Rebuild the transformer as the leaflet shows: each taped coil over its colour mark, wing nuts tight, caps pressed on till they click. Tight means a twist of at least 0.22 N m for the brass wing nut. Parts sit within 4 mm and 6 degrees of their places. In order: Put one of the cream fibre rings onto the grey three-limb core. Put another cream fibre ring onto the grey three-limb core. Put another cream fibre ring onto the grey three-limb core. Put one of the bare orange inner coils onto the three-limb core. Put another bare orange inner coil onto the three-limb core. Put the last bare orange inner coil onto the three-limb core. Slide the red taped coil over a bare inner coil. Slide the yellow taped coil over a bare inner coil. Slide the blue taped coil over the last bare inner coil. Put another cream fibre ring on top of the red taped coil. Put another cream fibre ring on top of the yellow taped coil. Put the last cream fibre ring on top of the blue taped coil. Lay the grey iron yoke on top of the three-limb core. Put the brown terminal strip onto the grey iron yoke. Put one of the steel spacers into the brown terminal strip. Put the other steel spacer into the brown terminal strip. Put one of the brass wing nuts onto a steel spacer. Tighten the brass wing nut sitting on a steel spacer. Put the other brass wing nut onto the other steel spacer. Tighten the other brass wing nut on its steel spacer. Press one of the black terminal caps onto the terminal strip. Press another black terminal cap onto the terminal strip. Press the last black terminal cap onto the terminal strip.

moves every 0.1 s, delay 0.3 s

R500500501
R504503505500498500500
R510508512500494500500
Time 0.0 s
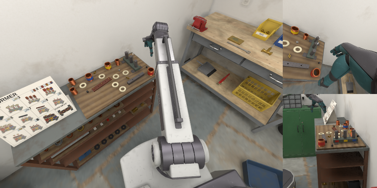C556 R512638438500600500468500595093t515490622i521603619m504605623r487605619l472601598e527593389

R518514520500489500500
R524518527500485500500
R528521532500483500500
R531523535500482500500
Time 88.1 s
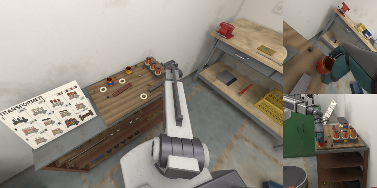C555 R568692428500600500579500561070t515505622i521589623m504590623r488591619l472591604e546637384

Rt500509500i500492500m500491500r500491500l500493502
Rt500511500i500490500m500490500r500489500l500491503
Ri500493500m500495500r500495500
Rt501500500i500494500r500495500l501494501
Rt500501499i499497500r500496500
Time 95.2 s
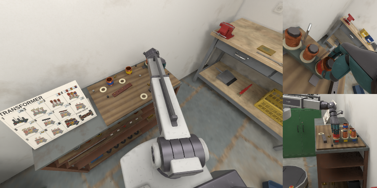C555 R535682446500600500577500564050t516514622i522578623m504580623r488573619l473574608e519629401

R500498500t500499500i500501500
R500490500t500499500m500501500r500502500l500502500
R499482499t500499500i500501500m500501500l500502500
R492478489500498500500t500495500i500504500m500505500r500505500l500506499
R482478477500496500500t499493500i500508500m500507500r500512500l500511498
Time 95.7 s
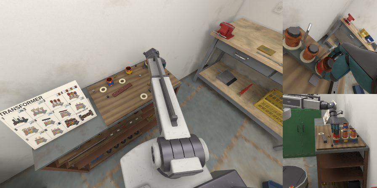C555 R535681445500600500577500564053t516512622i522580623m504582623r488574619l473575608e519627401

R469483470500495500500t499493500i500508500m500507500r500515500
R457488470500495500500i499506499l500508498
R450493478499496500500t500499500l499506498
R446497489499496501500
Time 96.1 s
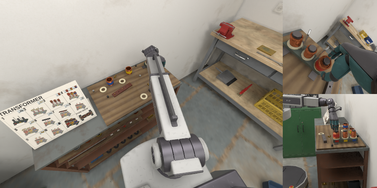C555 R529672438500600500574500567065t516507622i522586623m504587623r488582620l473583606e514620390

R443500502499496501500
R444501513500496501500m500500499
R447503523500497501500
R451506530499497501500
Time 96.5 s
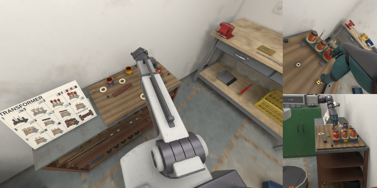C555 R507669430501600500569500572070t515505622i521590623m504590623r488590619l472590604e496618384

R457507533500496501500
R464508532500496500500
R471509528500497500500
R479509524500498501500
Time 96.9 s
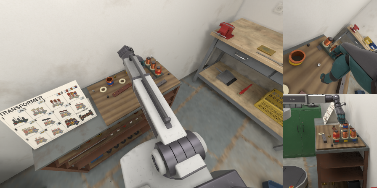C555 R484671439500600500566500575070t515505622i521590623m504590623r488590619l472590604e477620396

R487509517501498501500
R493508510501497501500
R497505505
hold
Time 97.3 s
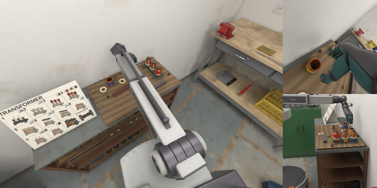C555 R472675450500600499563500578070t515505622i521590623m504590623r488590619l472590604e468623406

hold
hold
hold
hold
